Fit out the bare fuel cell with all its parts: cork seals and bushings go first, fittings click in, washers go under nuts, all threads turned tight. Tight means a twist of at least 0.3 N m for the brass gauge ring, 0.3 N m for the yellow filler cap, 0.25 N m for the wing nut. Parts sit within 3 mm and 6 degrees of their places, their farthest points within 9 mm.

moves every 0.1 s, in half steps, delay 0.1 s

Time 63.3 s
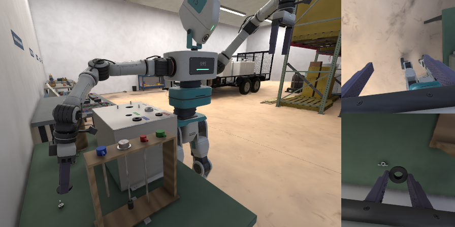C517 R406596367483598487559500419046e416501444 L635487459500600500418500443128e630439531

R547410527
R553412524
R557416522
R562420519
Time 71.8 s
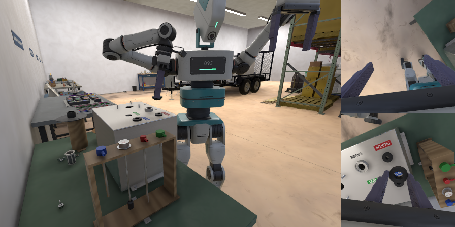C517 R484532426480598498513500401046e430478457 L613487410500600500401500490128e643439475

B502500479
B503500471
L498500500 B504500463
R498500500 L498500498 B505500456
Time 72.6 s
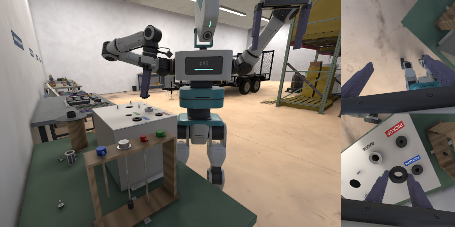C517 R465532441480598502490500401046e418479486 L586487394500600500401500513128e629439449

L498502498 B507499427
L498500500 B508500424
R500500502 B509500421
B509500419
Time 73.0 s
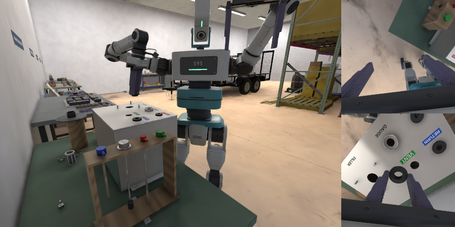C517 R450532458481598507468500405046e414479513 L557487386500600500406500535128e611439429

B508499418
B508499418
B508499418
B509499420
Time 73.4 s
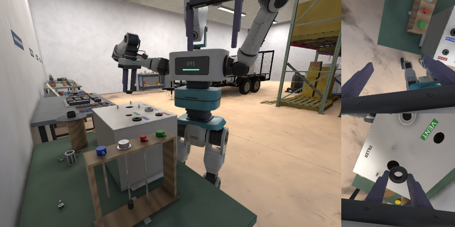C517 R438532481483598511445500416046e417479544 L524487385500600500418500557128e587439413

B509500422
B508500425
B507499429
B507499434
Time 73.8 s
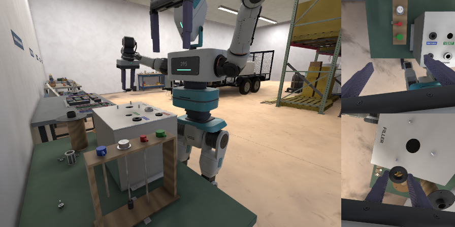C517 R432532505486598515427500431046e427479570 L494487390500600500434500575128e562439404

B506500439
B506500444
B505500451
L502500500 B504500458
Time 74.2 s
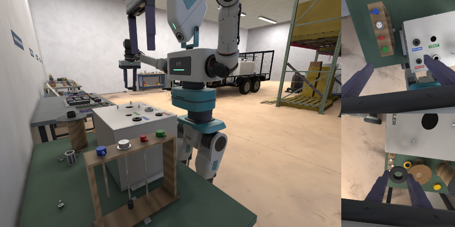C517 R432532524489598517416500446046e437479588 L472487400500600500448500585128e542439401

R500500498 B503500466
B503500474
B502500482
L500500498 B501500490
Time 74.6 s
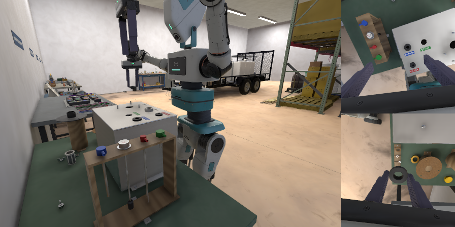C517 R433532533491598518411500454046e444479595 L461487407500600500457500590128e533439401

R500500498 L502500498
hold
hold
hold
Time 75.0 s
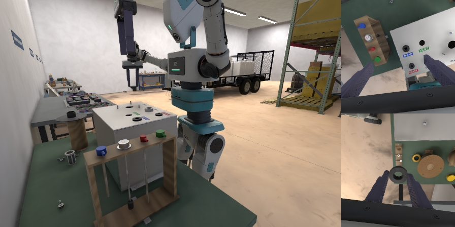C517 R433532534491598519411500455046e444478595 L460487407500600500457500591128e533439400

R500500502
hold
hold
hold
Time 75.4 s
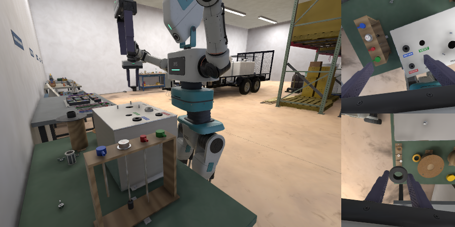C517 R433532534491598519411500455046e444478596 L460487407500600500458500591128e533439400

R502502484500494500500 L503512492500496500500e504510483
R504506463500486498500 L508528481500492500500e508522467
R507508437498478498500 L514548464500488500500e514536448
R511512416498470498500 L521564451500484500500
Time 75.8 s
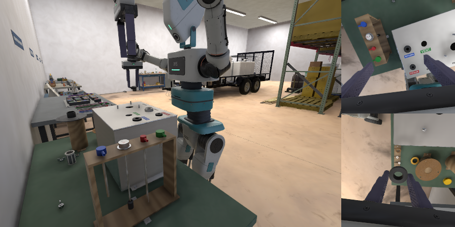C517 R434533527490598517415501447046e441476590 L462493403500600500453500588128e534443394

R514512404498466498500 L524576445500480500500
R513514400496464498500 L524580443500478500500e531542450
R513514398496462498500 L524580441500478500500e531550448
R513514398496462498500 L526580441500478500500e529556451
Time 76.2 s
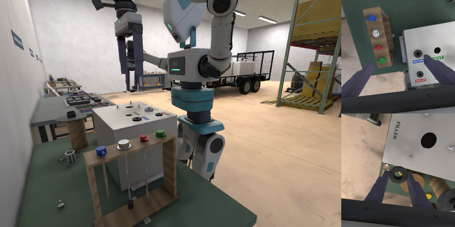C517 R437536505487598513433501426046e434474571 L467510391500600500439500579128e541453383

R513514398498462498500 L526582441500478500500e529558455
R513516398498462500500 L524580443500478500500e528562459
R513516398498464500500 L524576445500480500500e526558465
R513514398496464500500 L523570449500482500500e525548473
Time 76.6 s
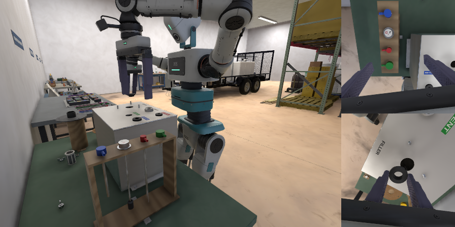C517 R440540483485599509456501410046e432474550 L473527378500600500427500568128e548466373

R513516400496462502500 L516552462500486500500e518538480
R513518400498462502500 L512534477500490500500e510532485
R513520398498462502500 L505516487e505520491
R513524398498462502500 L502506496
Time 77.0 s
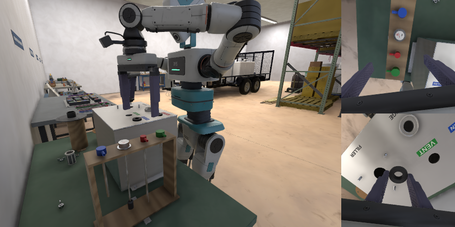C517 R444543461483598503483500401046e434476531 L475536372500600501422499562128e551473370

R512528404498464504500
R510530410498468504500
R506526431498476504500
R505520455498484502500
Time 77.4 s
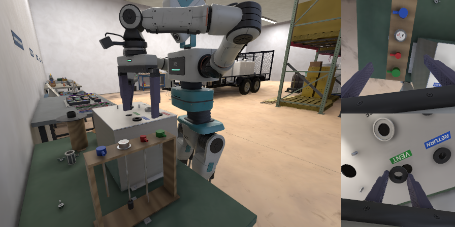C517 R446550442480598499507501400046e439480515 L475536372500600500422500563128e551473370

R502510480498492502500
R499502494500496500500
hold
hold
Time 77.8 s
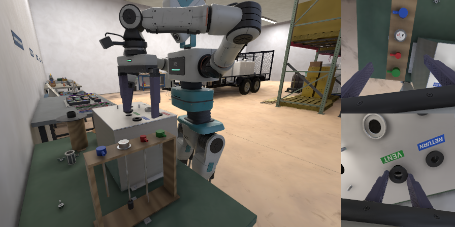C517 R447551439480598498511500401046e440481513 L475536372500600500422500563128e551473370

R500508502500502500500
R500514504
R500516502
R498514502
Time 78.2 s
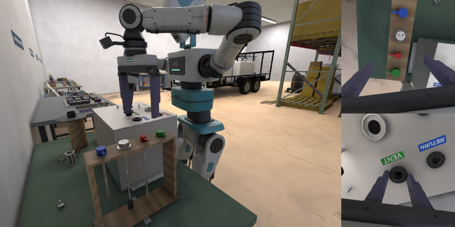C517 R447553439480598498511500401046e440482513 L475536372500600500422500563128e551473370

R500514500
R500514500
R500510500
hold
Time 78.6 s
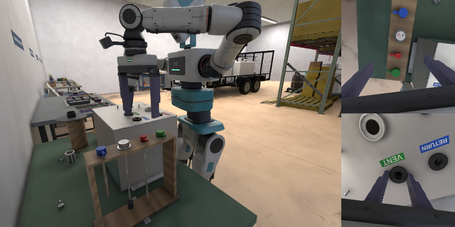C517 R446556439480598498511500401046e440484513 L475536372500600500422500563128e551473370

hold
R500512500
R500524500
R500534500
R500544500
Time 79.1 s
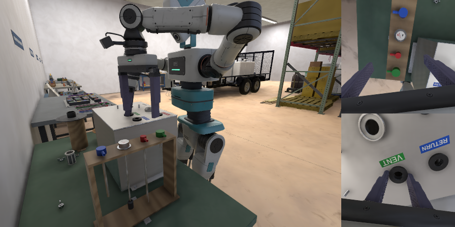C517 R447556439479598498511500401046e440484512 L476535373499600500422499563128e551473370

R500546502
hold
L496502496500500498500
hold
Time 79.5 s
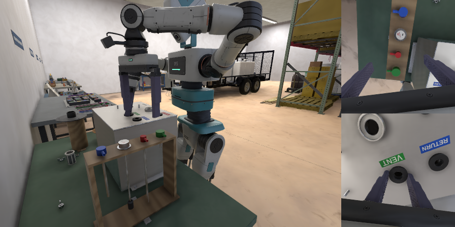C517 R447556439478598498510500401046e440484512 L476536373499600500422500563128e550473370

hold
hold
R500536500
R500524500
R500514500
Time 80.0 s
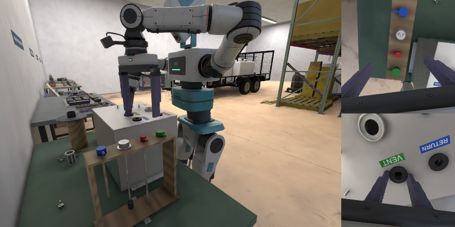C517 R447556439478598498510500401046e440484512 L476536373500600500422500563128e550473370

R500504502
R500502500
hold
R500500500
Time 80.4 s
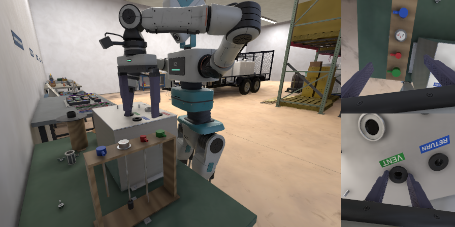C517 R447556439480598498511500401046e440484513 L475536372500600500422500563128e550473370

hold
R500502500500500500500
hold
R500504500500500500515
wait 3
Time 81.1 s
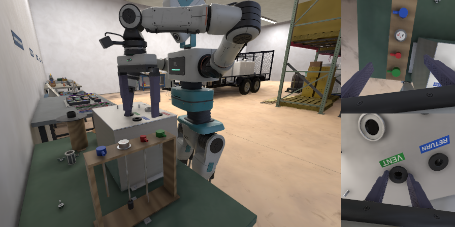C517 R447556439480598498510500401046e439484513 L475536372500600500422500563128e550472370

hold
R500502500
hold
hold
R502484502
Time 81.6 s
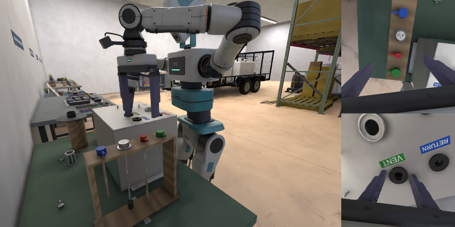C517 R447556439480598498511500401061e439484513 L475536372500600500422500563128e550473370

R502466504500500500520
R494448519
R482440538502500498500
R462450559
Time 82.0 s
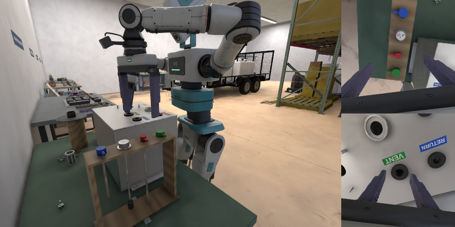C517 R446548442480598498511500401076e438479517 L475536372500600500422500563128e550473370

R444468573500500496500
R435484582e472490590
R433492582502500496500e477496587
R432498580
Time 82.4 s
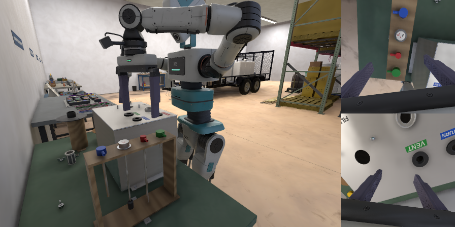C517 R433542458482598498511500401081e432477536 L475536372500600500422500563128e550473370

R432502580502500496500
R432506580502500496500
R430508580
R430510578502500498500
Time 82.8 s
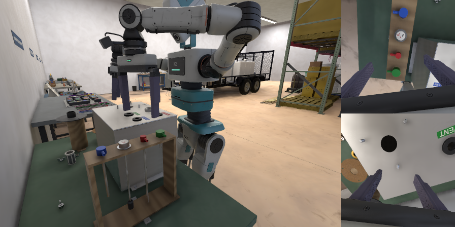C517 R419542475485599498511499401081e429480554 L475536372500600500422500563128e550473370

R432512578502502496500
R432516578502502496500
R432522576502500498500
R434530574502500498500
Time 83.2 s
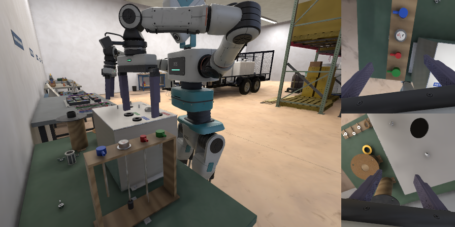C517 R403545492488599498510500401081e430485567 L475536372500600500422500563128e550473370

R433540570502500496500e506518540
R439554563502500496500
R445568552502500496500
R454582541500500496500
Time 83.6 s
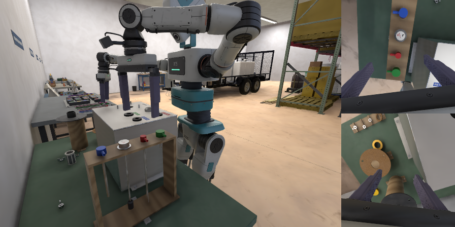C517 R390555507492600499511500401081e431490574 L475536372500600500422500563128e550472370

R461590532500500496500
R467596528502500498500
R468598522502500498500
R470598517500500496500
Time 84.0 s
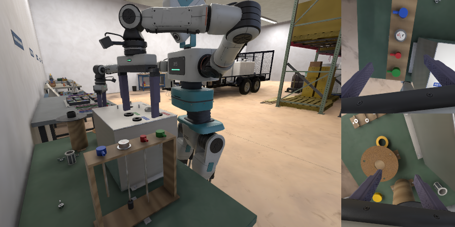C517 R381575514495600500511500401081e430500573 L475536372500600500422500563128e550472370

R472598517500500496500
R475596515500500496500
R479588512
R483566510502500498500
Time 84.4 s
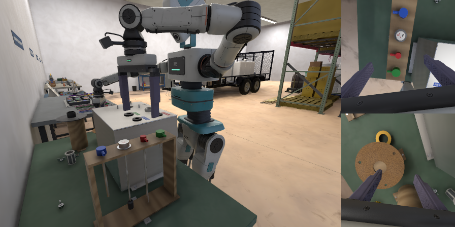C517 R375596517499600500511500401081e429510566 L475536372500600500422500563128e550472370

R489542507
R494520501
R498506500
hold
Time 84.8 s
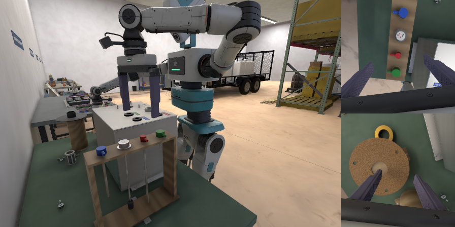C517 R373605518500600500511500401081e429514563 L475536372500600500422500563128e550472370

hold
R500512502
R500524502498502500500
R502530502
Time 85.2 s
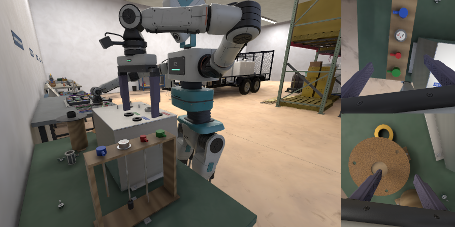C517 R373607519500600500510500401081e429515563 L475536372500600500422500563128e550472370

R502530500
R500526500
R500522500
R500512500
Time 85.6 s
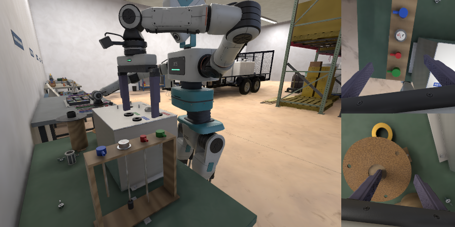C517 R374613519500600499510499401081e430518561 L475536372500600500422500563128e550472370

hold
hold
R500504500500500500496
R500502500
hold
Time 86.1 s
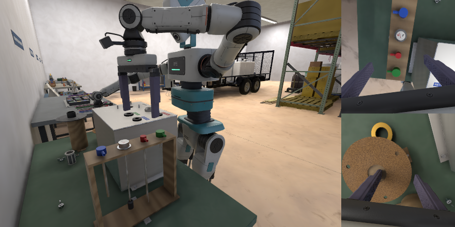C517 R374613519500600500510500401081e430518561 L475536372500600500422500563128e550472370

hold
R500502500498500500496
hold
R500502498500500500496
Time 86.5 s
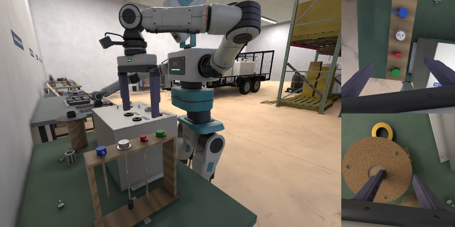C517 R373613519500600500510500401073e430518561 L475536372500600500422500563128e550472370

hold
R500502498498500500496
hold
R500502498500500500496
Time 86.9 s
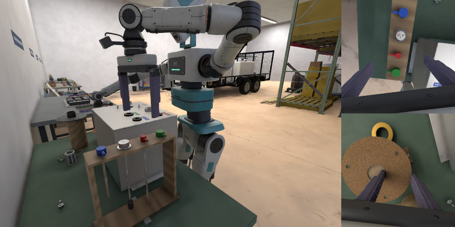C517 R373613519500600500510500400065e430518561 L475536372500600500422500563128e550472370

hold
R500502498498500500496
hold
hold
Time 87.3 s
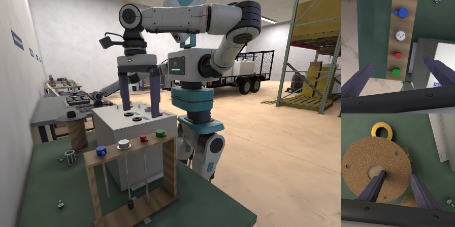C517 R373613519500600500510500400064e430518561 L475536372500600500422500563128e550472370

R502486500
R502468500
R502446500
R506432497
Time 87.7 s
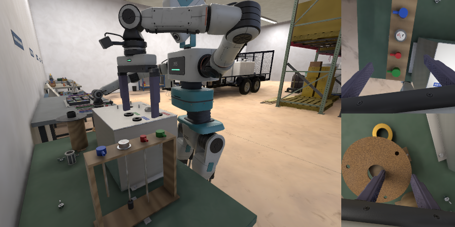C517 R374607519499600499510499401064e429514564 L475536372500600500422500563128e550472370

R511416493502498498500e498450522
R521406488
R529402485500498498500
R532402484500498500500
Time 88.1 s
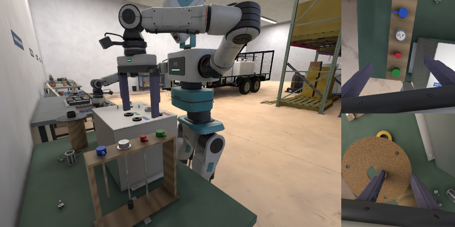C517 R378587516500600499511500401064e429504570 L475536372500600500422500563128e550473370

R536404482
R538406478500496498500
R541410473
R547412471
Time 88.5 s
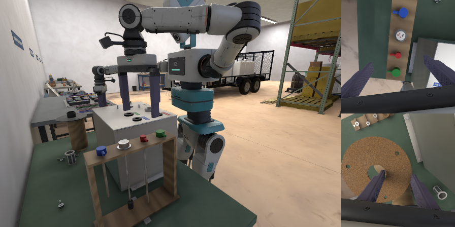C517 R386566512500600499513499401064e430495574 L475536372500600500422500563128e550473370

R551416466502496500500
R556422460e500460486
R563436451500496498500e500462480
R568448444500496498500
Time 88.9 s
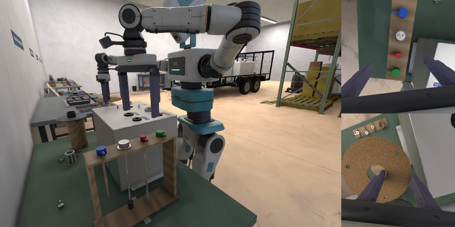C517 R399549503499600500516500401064e430487571 L475536372500600500422500563128e550473370

R572462438
R575472435500496500500
R577484433
R577494433500496498500
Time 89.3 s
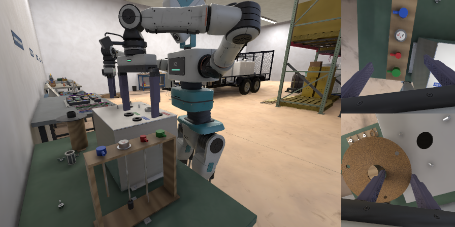C517 R415543489499600500518500402064e430483563 L475536372500600500422500563128e550473370

R579504433500496498500
R579512433500496500500
R574520438498496500500e500494444
R566526444498496498500
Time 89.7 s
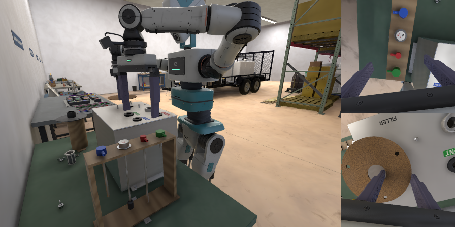C517 R432545475499600500521500402064e429482550 L475536372500600500422500563128e550473370

R550522460
R533516474
R517508486
hold
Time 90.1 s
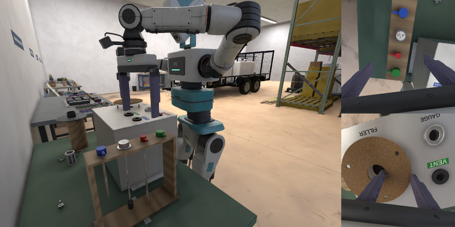C517 R440549469500600500522500402064e429482544 L475536372500600500422500563128e550473370

hold
hold
R500506502
R502514502502498502500
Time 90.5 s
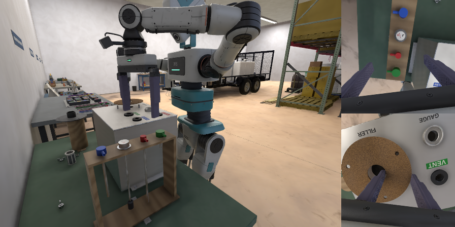C517 R440549469500600499522499402064e429483544 L475536372500600500422500563128e550473370

R502520502
R500520500
R500520500
R500518500
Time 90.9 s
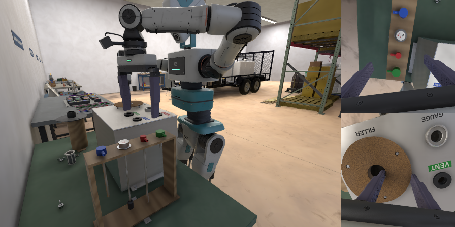C517 R440554469499600500523501403064e429485543 L475536372500600500422500563128e550473370

R500518500
R500516500
R500510500
hold
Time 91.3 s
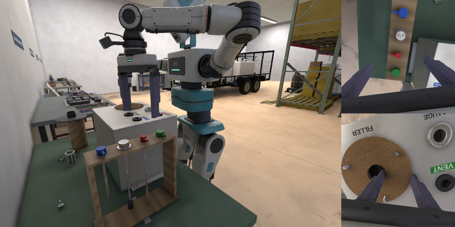C517 R440557469499600500523500403064e429486543 L475536372500600500422500563128e550473370

hold
R500500500500500500514
hold
hold
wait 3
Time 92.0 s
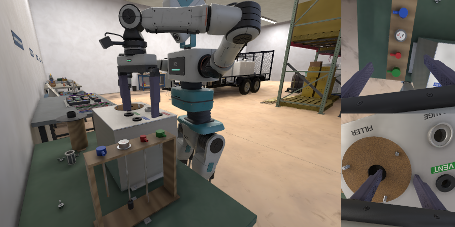C517 R440557469499600500523500403078e429486543 L475536372500600500422500563128e550473370

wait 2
R500484500
R500464502500504500496
R501446508500512500500
R499436512500522500500
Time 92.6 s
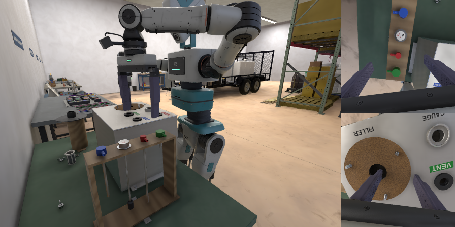C517 R440552469499600500521500402078e429483544 L475536372500600500422500563128e550473370

R500448516500530500500
R500468518500534500496
R500482520500536500500e504482520
R498490518500536500496e504484520
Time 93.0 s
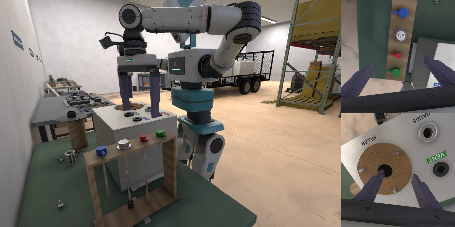C517 R440542473499600500498500400071e430478548 L475536372500600500422500563128e550473370

R498494518500536498500
R498498518500536498496
R496498519500538500500
R496498519500536500496
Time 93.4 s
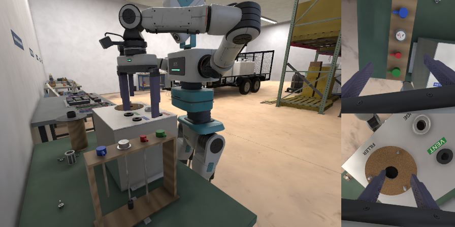C517 R440541477500600500470500405063e430477552 L475536372500600500422500563128e550473370

R496498519500536500500
R496500521500536500496
R494500521500536500500
R494498523500536500500
